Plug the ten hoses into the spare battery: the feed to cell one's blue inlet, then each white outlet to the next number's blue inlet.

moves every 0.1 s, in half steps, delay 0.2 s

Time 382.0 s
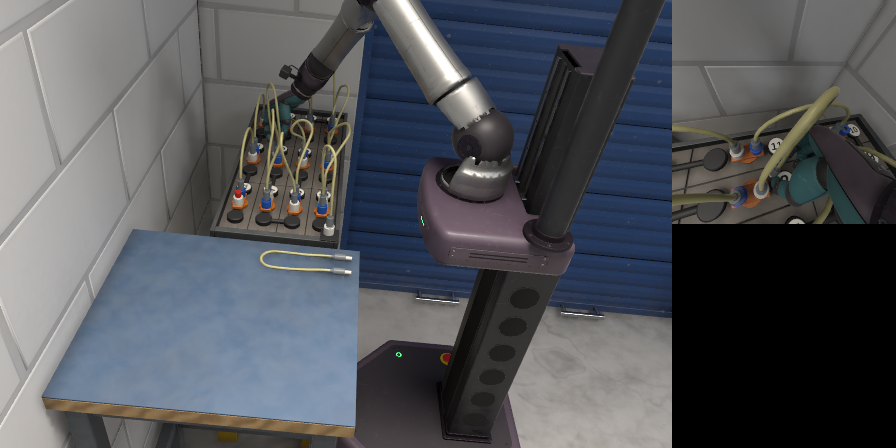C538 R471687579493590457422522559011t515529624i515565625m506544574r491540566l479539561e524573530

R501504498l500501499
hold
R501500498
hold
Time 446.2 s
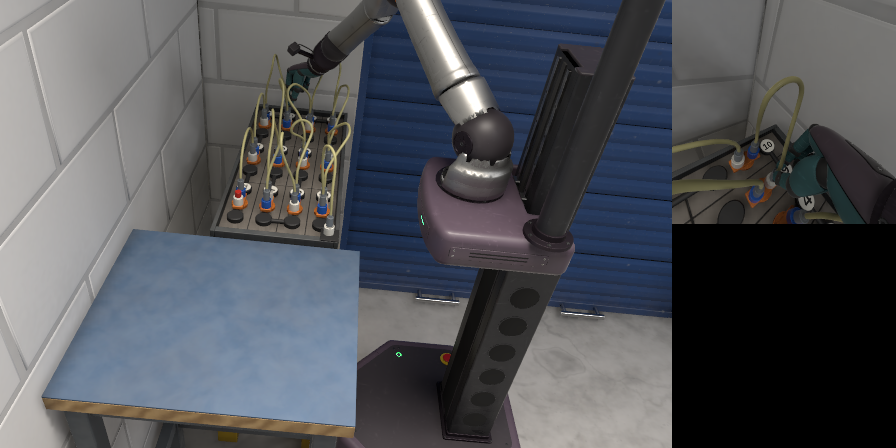C538 R477678620474596487453500588000t515537625i516554626m506544574r490540565l479539559e538573544

Ri502489496r500501498
R501502498l501501499
R502508497
R502514497
R502524494
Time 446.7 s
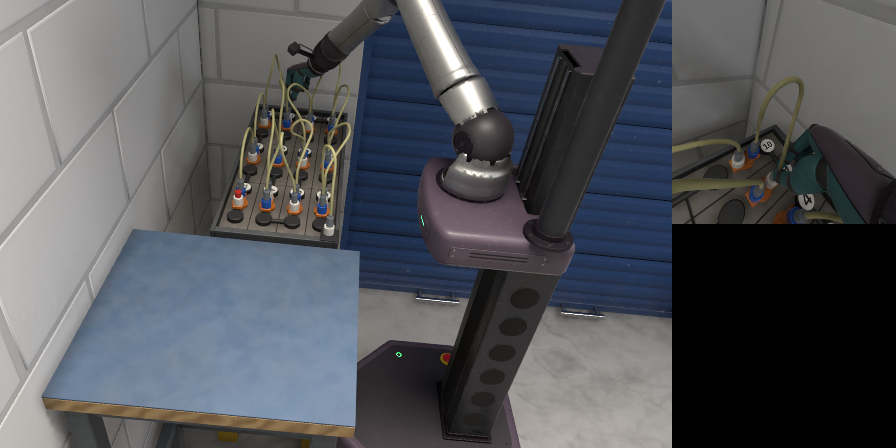C538 R477678620474596487453500588000t515539625i516556627m506544570r490541562l479539556e538573544

R502532494
R503542492
R504550491i502487496m500500499
R503554490t500512496i502485495r500500499
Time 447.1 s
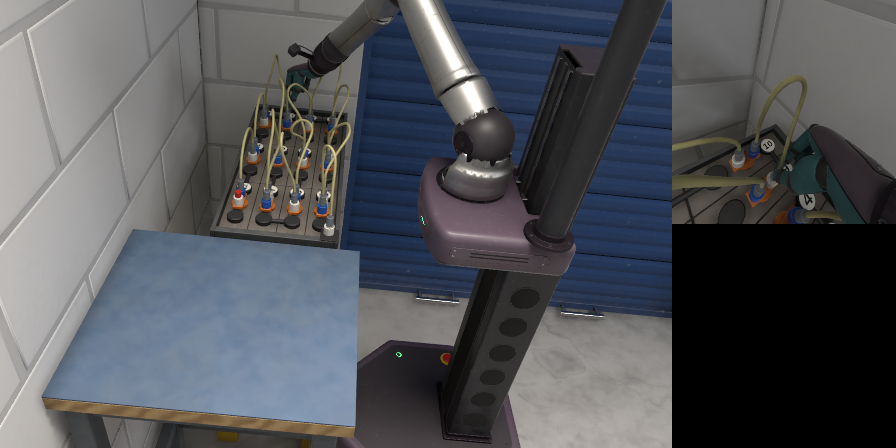C538 R477679620474596488453499589000t515539625i516556627m506544570r490541562l479540556e538573545

R502552491t500513496i502484495m500500498l500500499
Rt500515495i502483494r500500498
Rt500516495i503482494m500500498l500500498
R500532493t500517494i503481493r499501498
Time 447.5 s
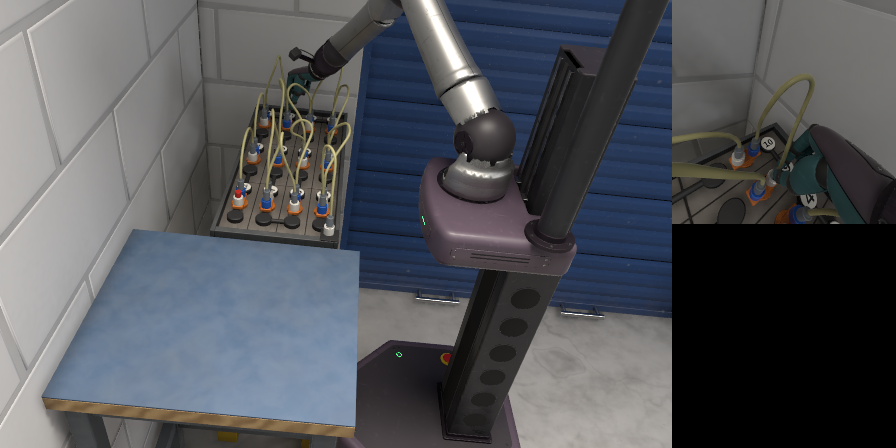C538 R478681620473596488454498589000t516539625i516556627m506544568r490541561l479540555e540574546

R498518496t501518493i504480492m500500498l500501499
R498506499t501520493i504479492r500501498l500501499
R498498499
R498496499t501522492i504477491m500501498l500500499
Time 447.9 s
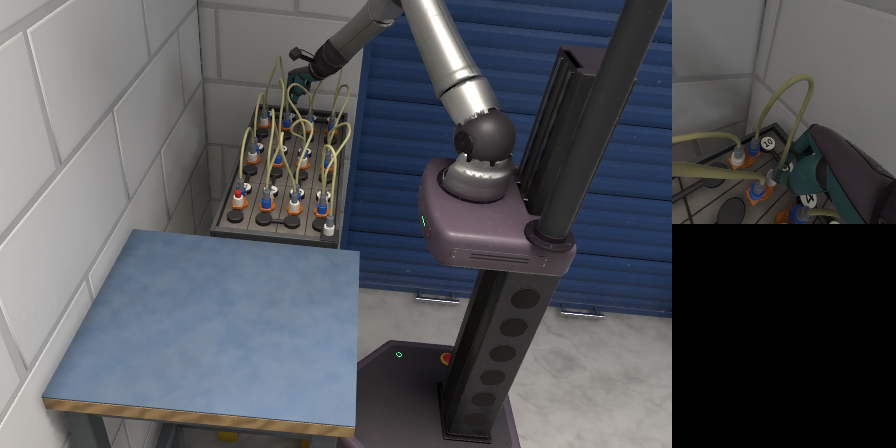C538 R478681620473596488454498589000t516539625i516556627m506544566r490542559l478541554e540574546

Rt501523491i504476490r500501499l500500499
hold
Rt501524490i504475489m500500499r499501498l500501499
hold
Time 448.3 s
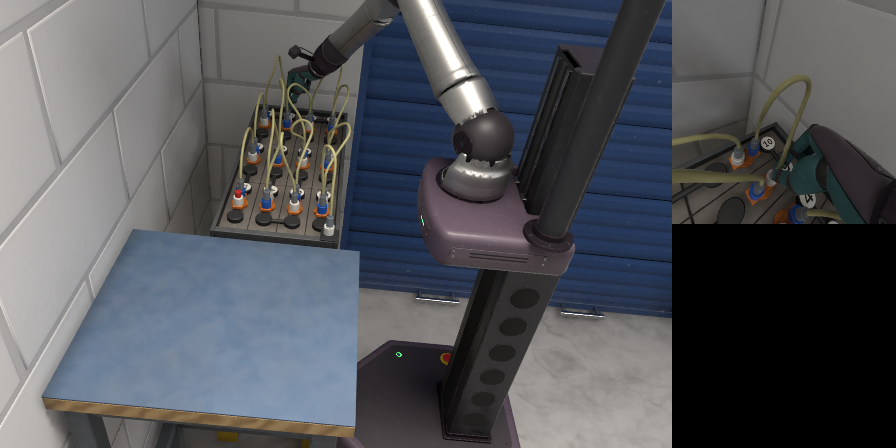C538 R478680620474596487453500588000t517538625i517555627m506545564r490542558l478541552e539574545

hold
R504488501t501521492i504478491r500499500l500499500
R509476504501500498500t500508496i502491496m500500502r500500503l500500501
R513454502t499493499i500506499m500499507r501497506l501499504
R520430497t499488500i499511499m500499509r500498505l501499505
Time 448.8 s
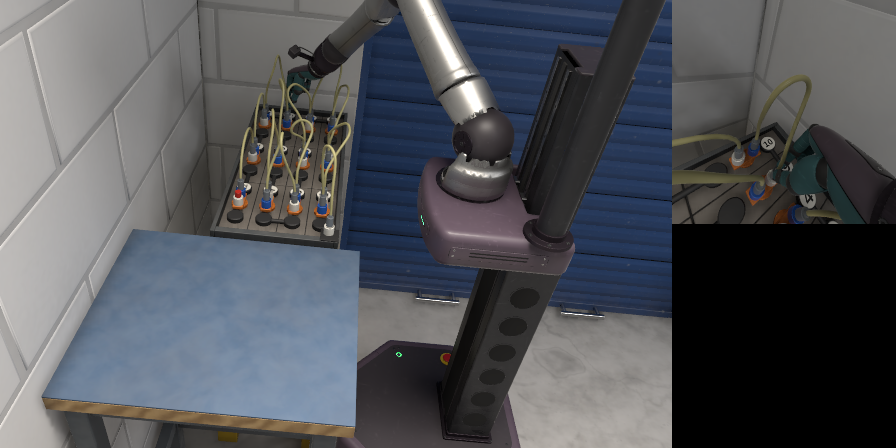C538 R478680620475596487453500588000t516539625i516556627m506545563r490543556l478542551e538574545

R524402481500500503500t499487500i498513499r500499503
R527392465498498506500t500492500i499509500m500499504r500500502
R532378454497498510500i500503500m500500502r500500502l500500502e544422435
R541366446494498515500r500500502e559418429
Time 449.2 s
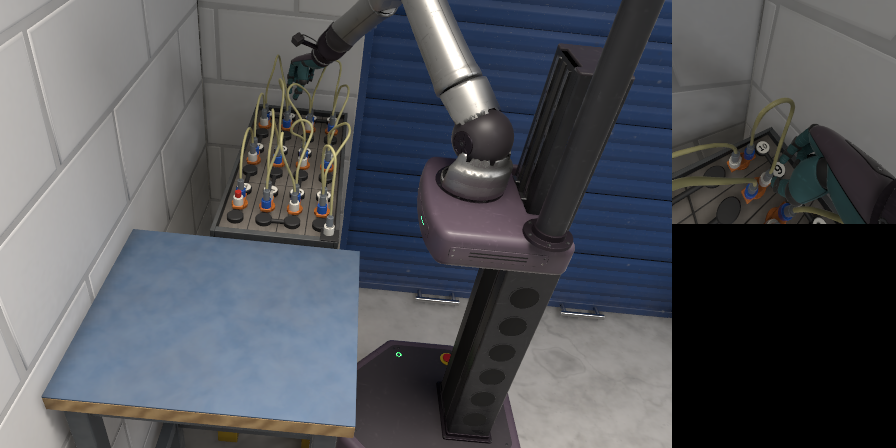C538 R480672620475596487453500589011t515529625i515565625m506544572r490541562l478541556e539569541

R555362441492498521500i500499500r500500502e573418427
R563364440489498524500r500500502l500499501
R565374444486498525500t500501500
R563388450486500525500
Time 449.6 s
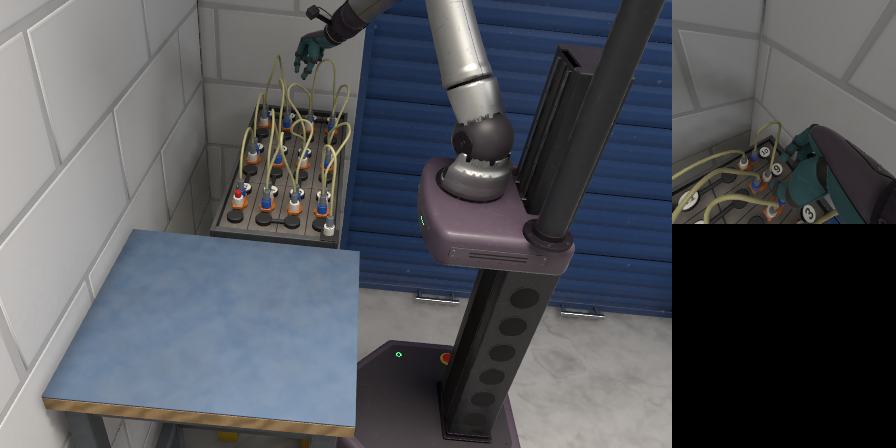C538 R485653613469594485453498588015t515526624i515568625m506544574r490541564l478540558e547557531

R559406459486500522500l501500501
R550424467488500516500
R539442475490500510500l501500501
R529458482494500505500
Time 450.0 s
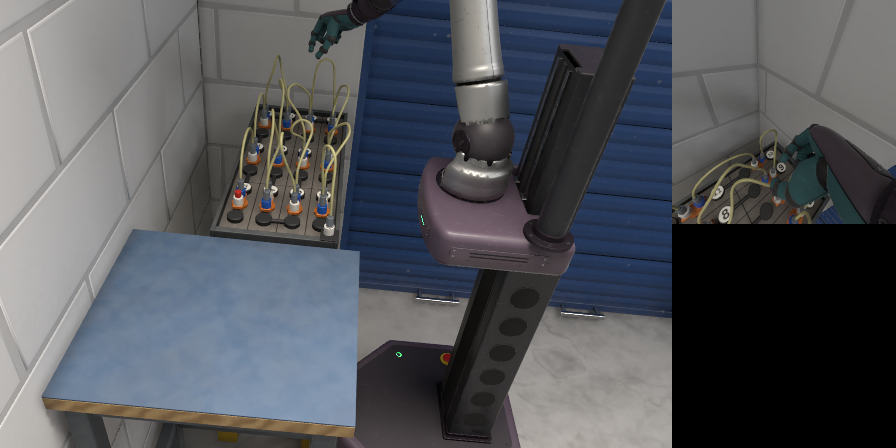C538 R495633604456587478453498588014t515527624i515567625m506544574r490541566l478540559e558547521

R518474489
hold
hold
hold
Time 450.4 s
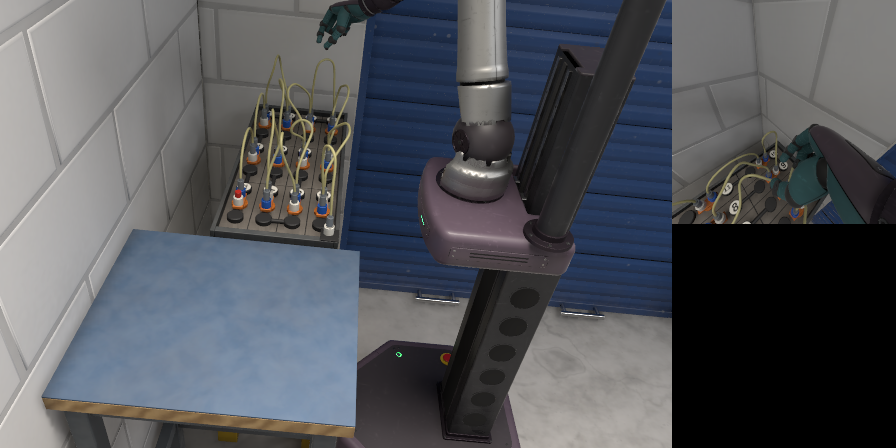C538 R499627601453585476453500588014t515527624i515567625m506544574r490541566l479540560e562545516

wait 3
R500500500
hold
hold
R501500498
hold
hold
R502488491498502499500t500502500i500498500
R500478480498504499500t501508498i501492498m500500499r500500499l500500499
R497470458497506498500t500503499i500497499m500500501r500499500l500499500
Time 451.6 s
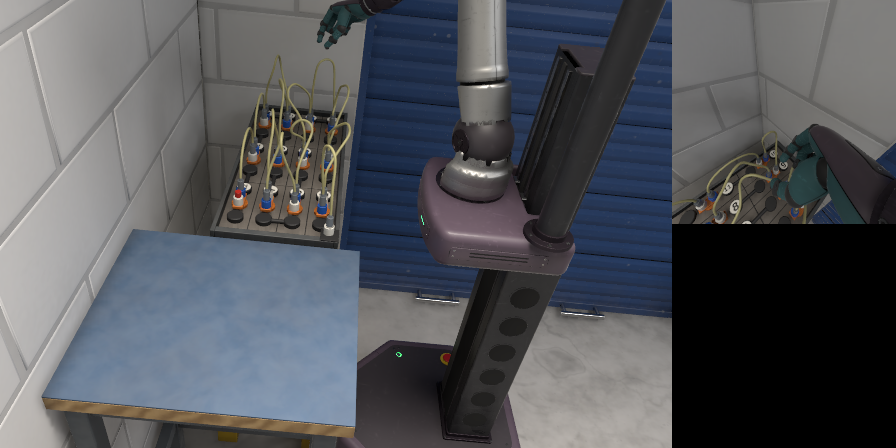C538 R499627601453585475453500588014t515527624i515567625m506544574r490541566l479540560e563545516

R494470435498506493500t501509498i501492498m500500498r500500498l500500498
R490476404496506489500t499499501i499501501m500500501r500500501l500499500
R483482380496504485500t500506499i500494499m500500498r500500499l500500499
R477494355498504483500t499495501i499504501m500500501r500500501l500500501
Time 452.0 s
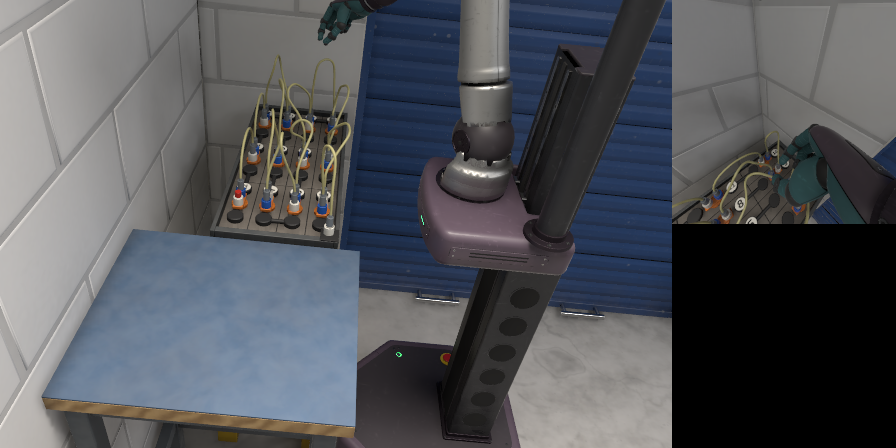C538 R499623597453585475455502590005t516532623i516562624m506543574r490540565l479539559e564543511

R472506338499502482500
R469524329498502483500
R468540327498500483500t500498501
R466558333
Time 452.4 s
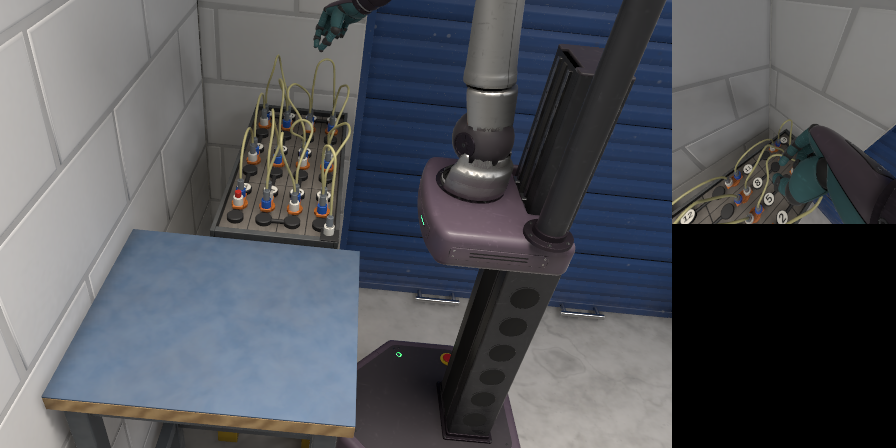C538 R496622577460588475458507591006t515532624i515562625m506543574r490540565l479539559e569539496

R465574341499498492500
R466586356498498496500
R468594370498496499500
R471592393499494502500
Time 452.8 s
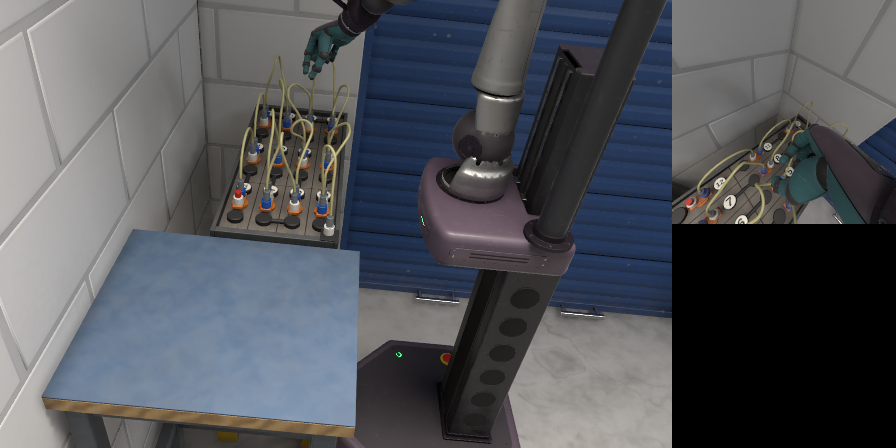C538 R492628555466591475459510591009t515529624i515564625m506544574r490540566l479539559e577538486

R474586415499492502500
R479574439500492503500
R484560455500494503500
R486552469501494506500
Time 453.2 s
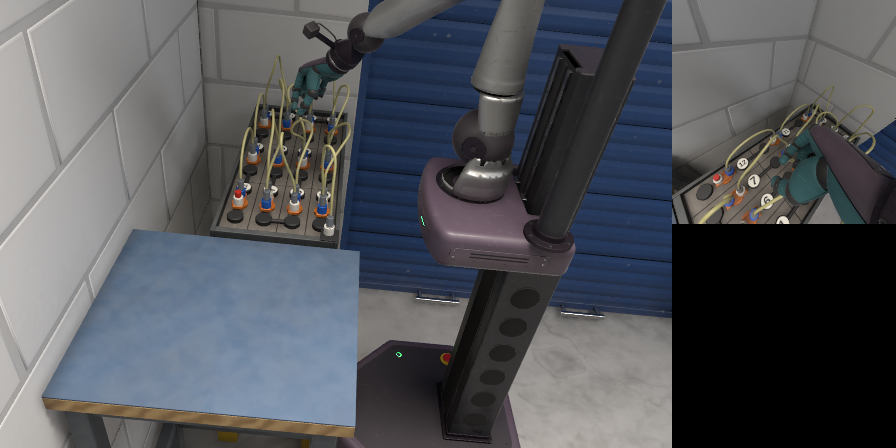C538 R487642535468591474457511590009t515530624i515564625m506544574r490540566l479539559e575538488

R487548475501494506500
R487554480501492506500
R485562484502490507500
R481574486502488507500e411522535
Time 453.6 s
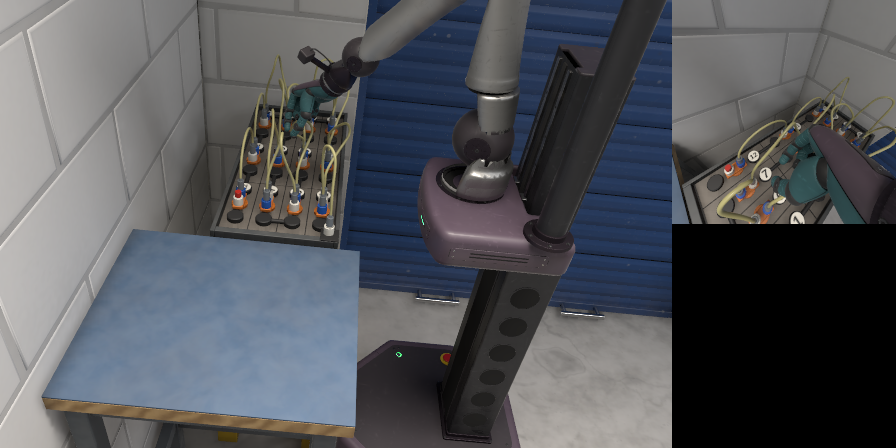C538 R484652528467590473453509588009t515530624i515564625m506544574r490540566l479539559e568539490

R475584486502486511500
R472590484501486516500
R469592481498484519500
R470582483498486519500
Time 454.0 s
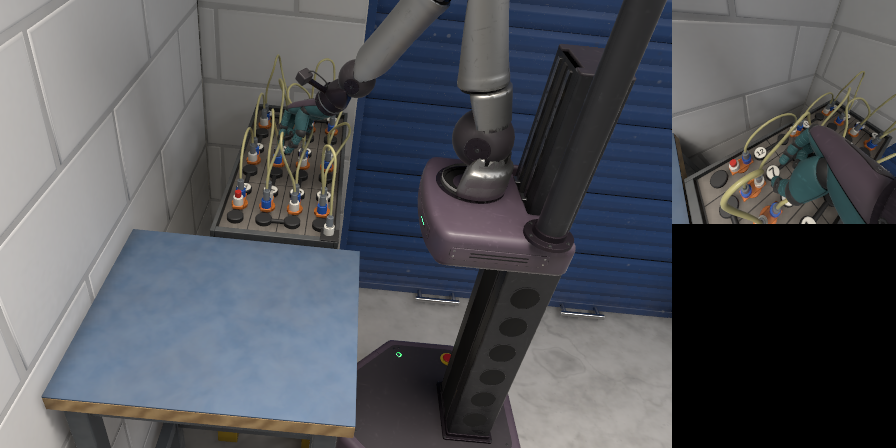C538 R481661526465590472449507586009t515530624i515564625m506544574r490540566l479539559e556541495

R474568485496490519500
R478548486495492516500
R484532491496494512500
R491518496
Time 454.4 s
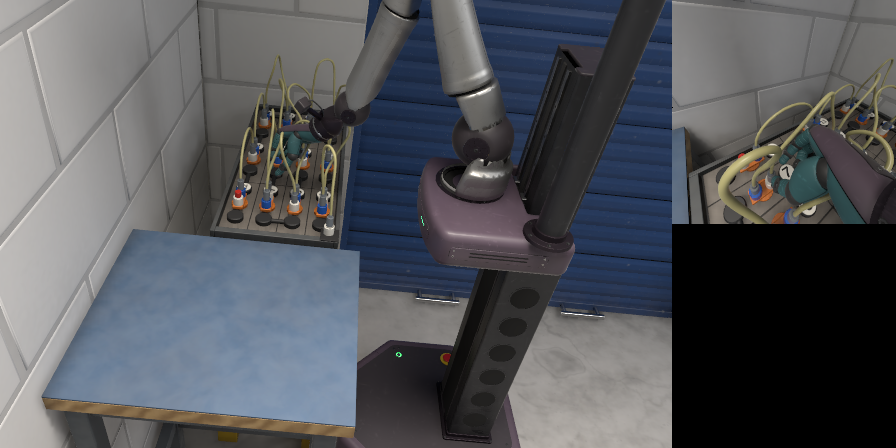C538 R475676523460586468441502581009t515530624i515564625m506544574r490540566l479539559e539549504

R495510496499498504500
hold
hold
R501500498
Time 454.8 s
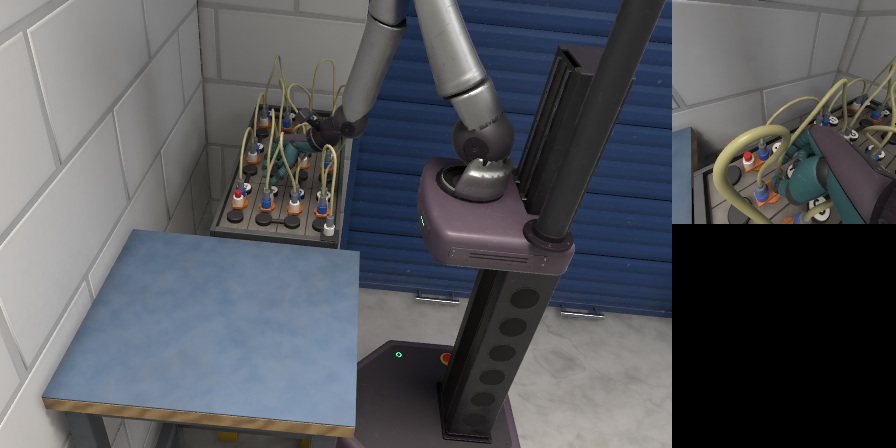C538 R473680521456583466439501579009t515530624i515564625m506544574r490540566l478539559e533553508

hold
Rt500506500i500497501
R503498500
Rt500506500i500495500
Rt500505500i501493500
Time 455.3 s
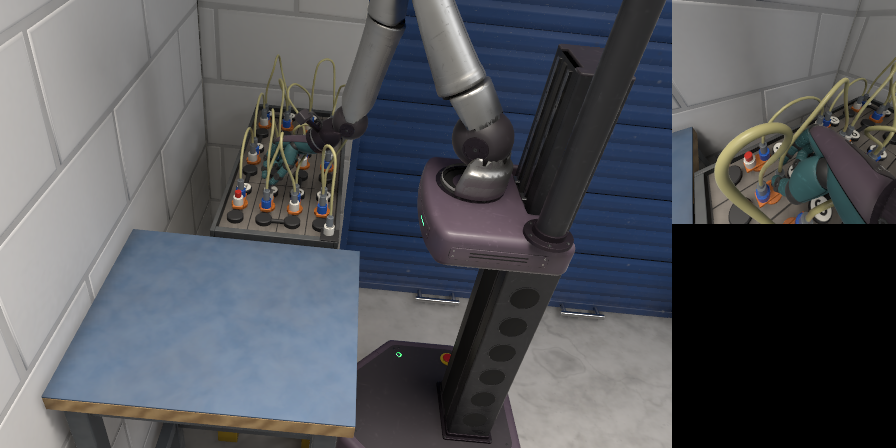C538 R473680521456583466439500579006t515532625i515563626m506544574r490540566l478539559e533554508

R502498501t500505500i501494500
Rt500505500i501494500
Rt500502499
Rt501511496i502488496m500500499r500500499l501500499
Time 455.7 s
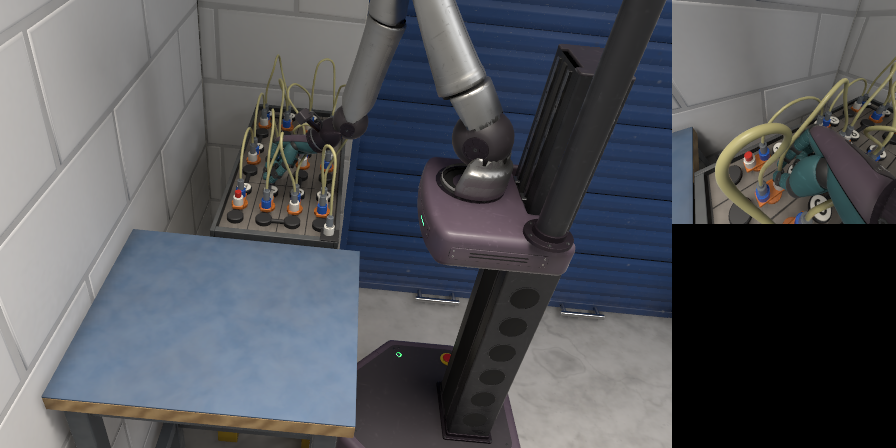C538 R473680521456583466439500579000t515537625i516557626m506544574r490540566l478539559e533553508

Rt501519493i503481492m500500497r500500497l501500497
R501500498t502524491i504477490
Rm500500497r500500497l501500497
R501504498m500500497r500500497l501500498
R501510498t502521492i504479491m500500497l500500498
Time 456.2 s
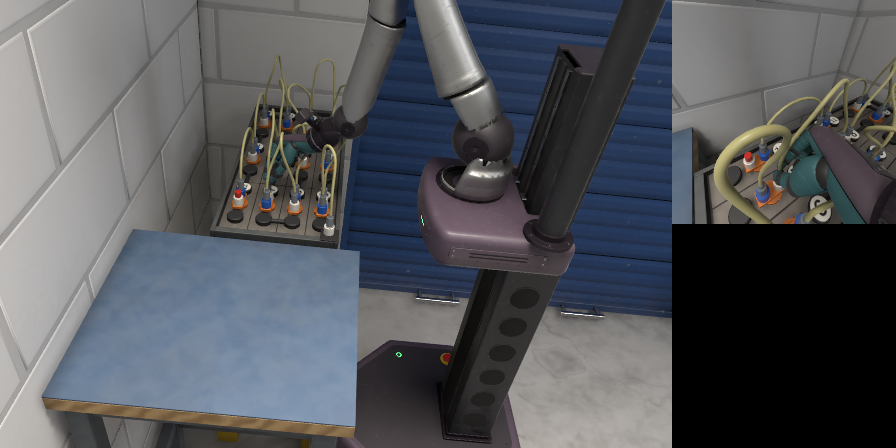C538 R473680521456583466439500579000t515538625i516555626m506544572r490540564l479539557e533553508

R502516497t501515495i503484494m500500497r500500497l500500498
R504522495t501517494i503483493m500500497l500501498
R505526494t501518494i503482493m500500497r500501498
R505530494t501519493i503480492m500501498l500501499
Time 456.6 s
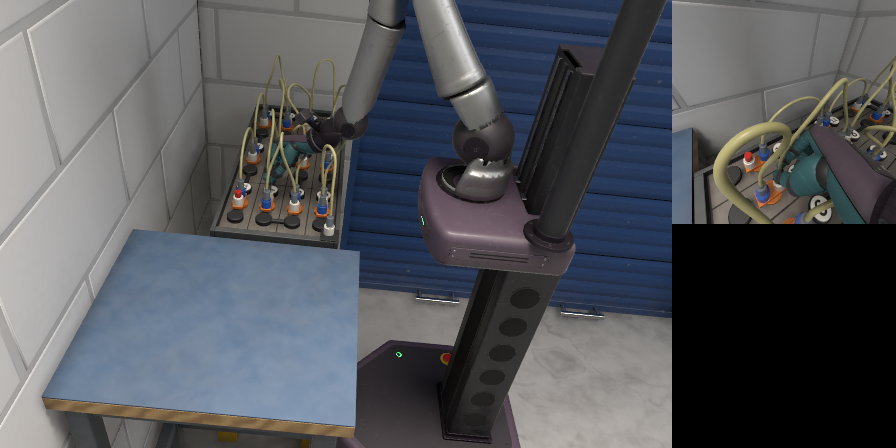C538 R473680521455583466439500579000t516538625i517555626m506544568r490540560l479539554e532554508

R505532494
R505534494t502521492i504478491m500501499r499501499l500501499
Rt501522491i503477490m500500498
hold
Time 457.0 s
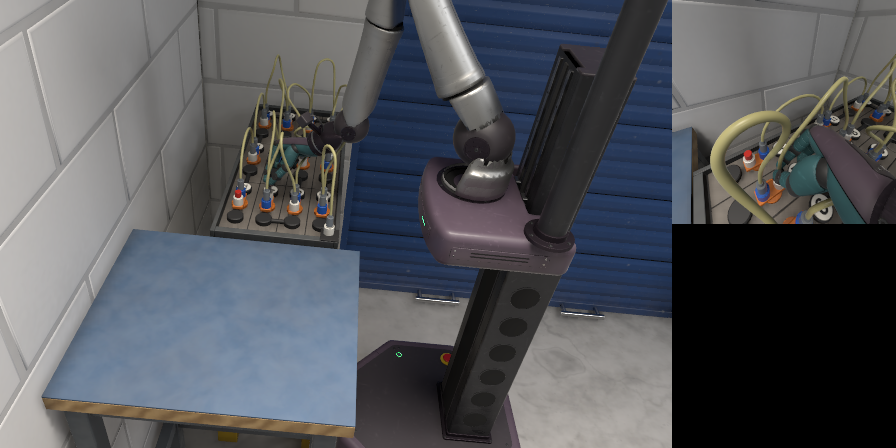C538 R473681521454582466439499579000t516538625i517555626m506544565r490541558l478540553e530555509

R504522495r500501498l500501499
R501510498
R500502497
R500498500
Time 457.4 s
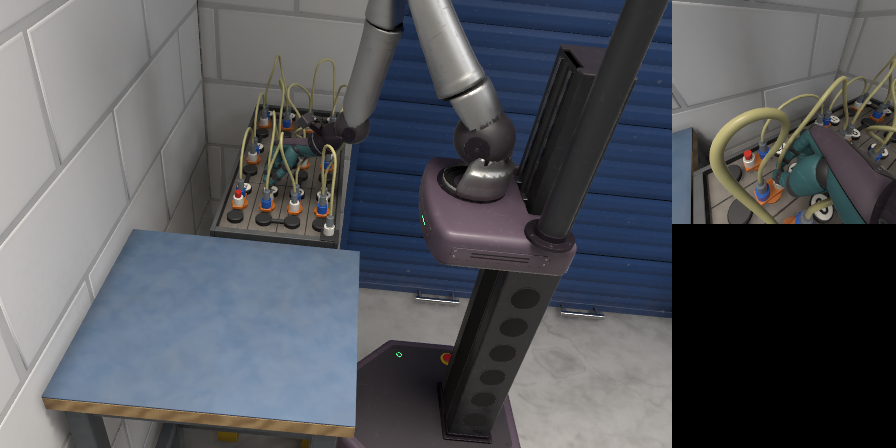C538 R473681521454582466439498579000t517538625i517555626m506545563r490542557l478541552e530556509

R500498500
R500498500
hold
hold
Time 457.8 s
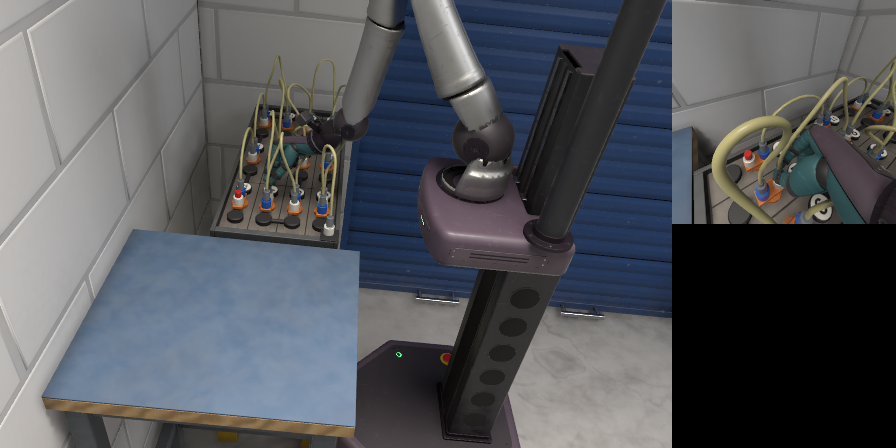C538 R473681521456583466439500579000t516538625i517555626m506544563r490542556l478542551e532554509

Rt501523491m500501499r500501499
hold
R502500501t501522491r500501500
R508494503t501514495i502485494m500499503r500499502l501499501
R514486508t500499498i500500498m500499506r500498506l501499503
R521478508498498499500t499489500i498511499m500498508l501498504
R527468511497496500500t499487500i498513499m500499505r500499507l501498507
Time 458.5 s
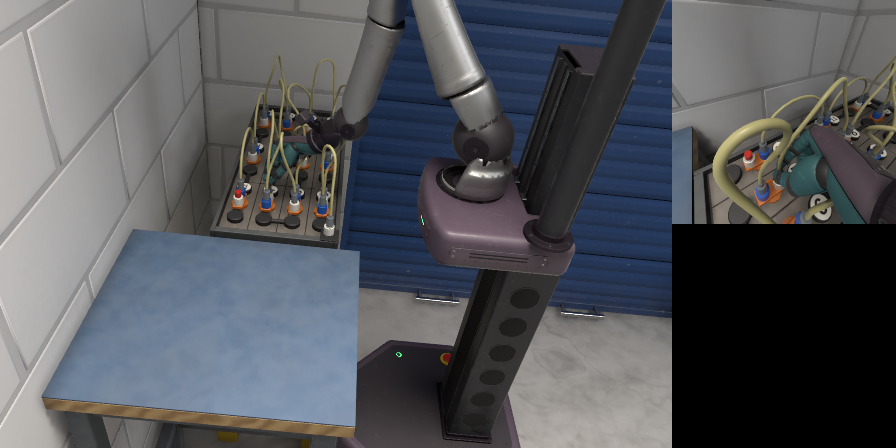C538 R473680521456583466439500579000t516538625i517555626m506545563r490543556l478542551e532554509

R531462506496494499500i498512500r500499505
R530458503496494499500t500496500i500505500m500500502r500499503
R533452500496494499500i500501500r500500502l500500501
R535444497494494501500i500499500m500500502r500500501
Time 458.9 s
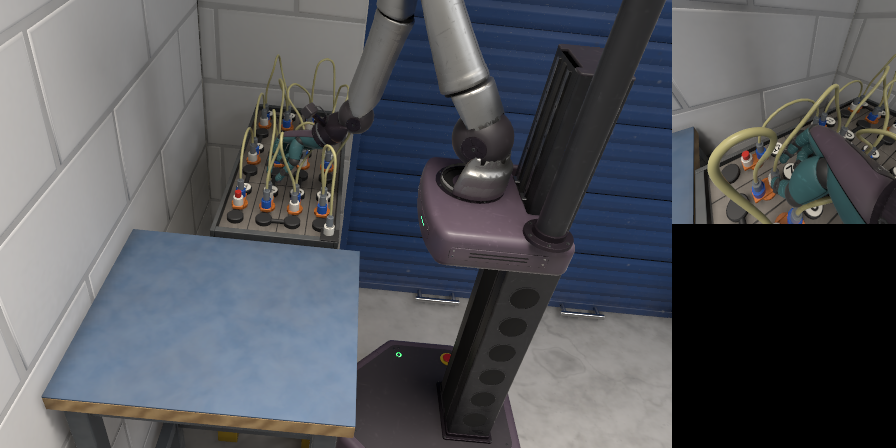C538 R476676522456583464438501578014t515527624i515567625m507543570r490540564l479539558e538551509

R539432495493492502500m500500502
R540422493493492502500m500500502
R538412496i500499500
R536408499
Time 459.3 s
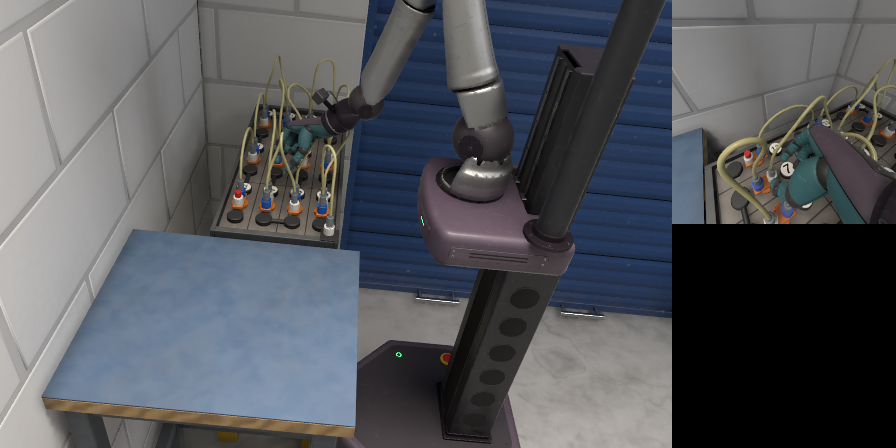C538 R481669522458582461435504576015t515526624i515568625m507543573r490540566l479539559e550545507

R526410505499500502500
R518414509502502501500
R508414516502506501500
R497410523504506501500
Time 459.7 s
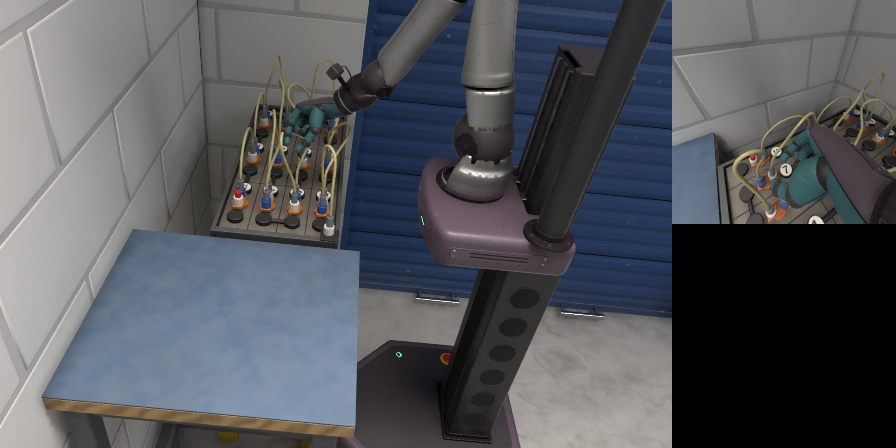C538 R486655521458580458434504575014t515526624i515568625m507543574r490540566l479539559e567539498

R490412530506508499500
R483416532506508499500
R481424531506508499500
R481434528
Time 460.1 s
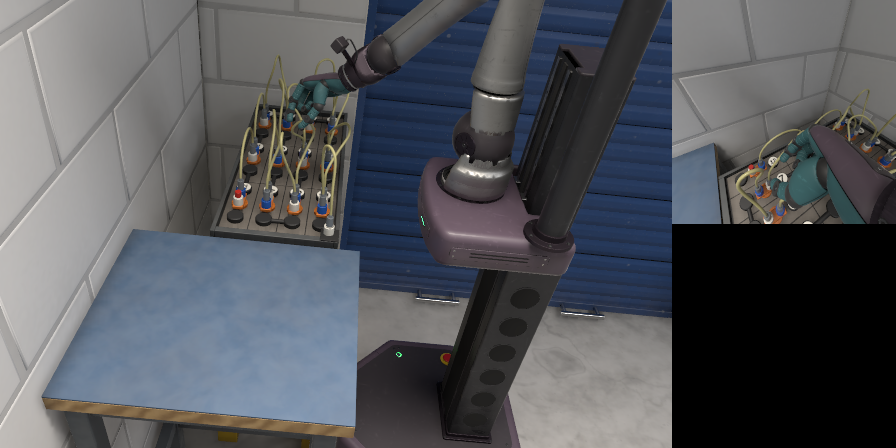C538 R487642524456581461436502576014t515526624i515568625m507543574r490540566l479539559e577538487

R485442524503504500500
R488450519503504500500
R490458513
R493468510503502500500
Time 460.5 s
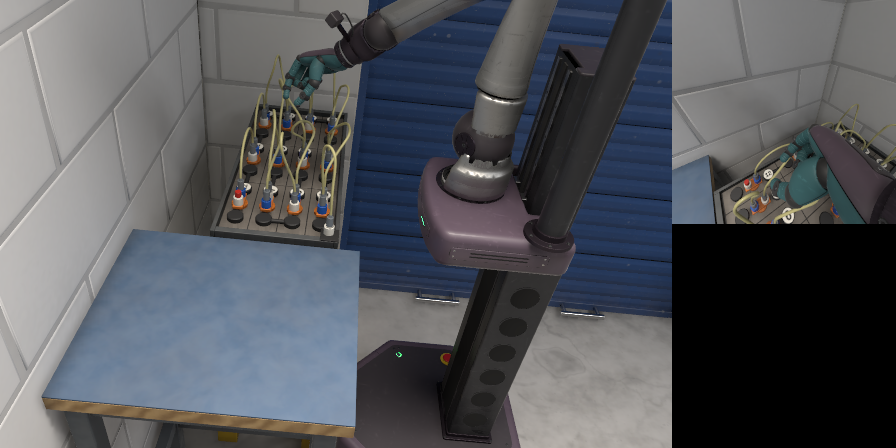C538 R484631529455582464438501579014t515526624i515568625m507543574r490540566l479539559e580538482

R496480505
hold
hold
hold
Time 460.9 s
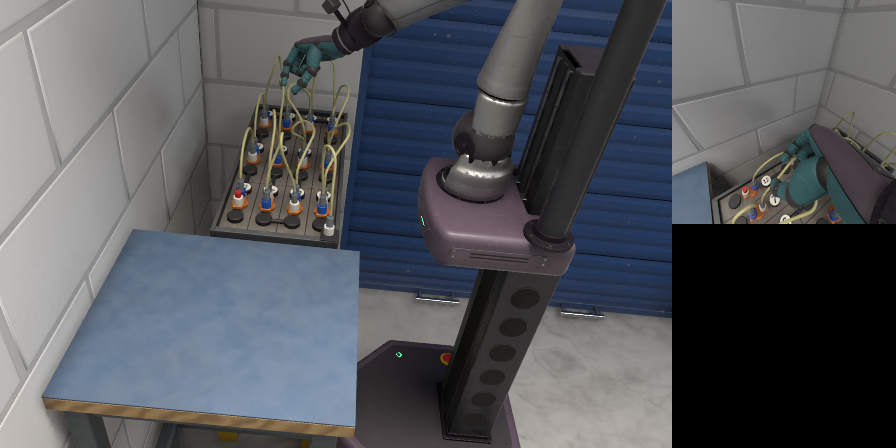C538 R482626530455583466439500579014t515526624i515568625m507543574r490540566l479539559e582538480

hold
hold
hold
hold
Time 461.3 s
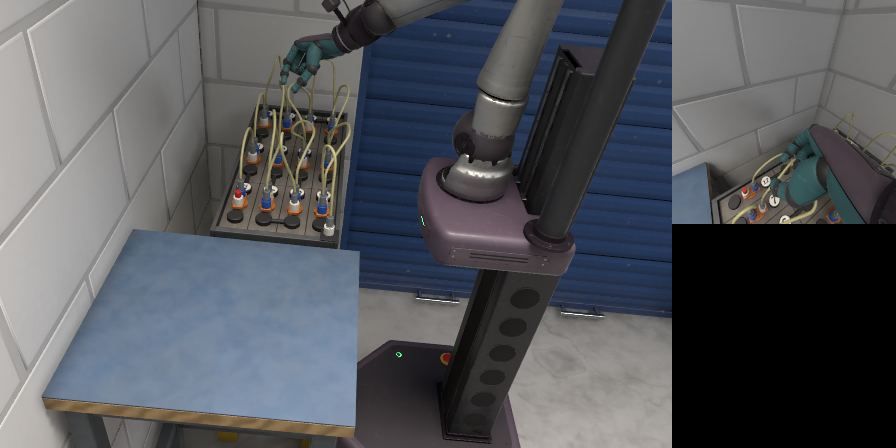C538 R482625531455583466439500579014t515526624i515568625m507543574r490540566l479539559e582538480

hold
hold
hold
hold
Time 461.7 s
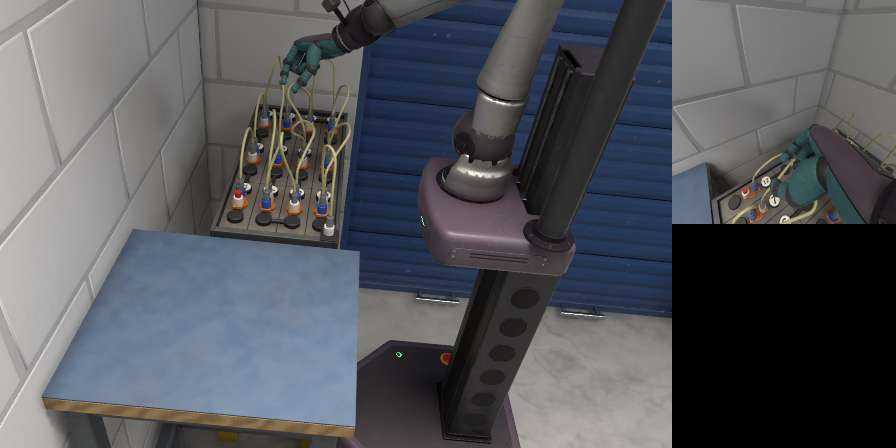C538 R482625531455583466439500579014t515526624i515568625m507543574r490540566l479539559e582538480

done
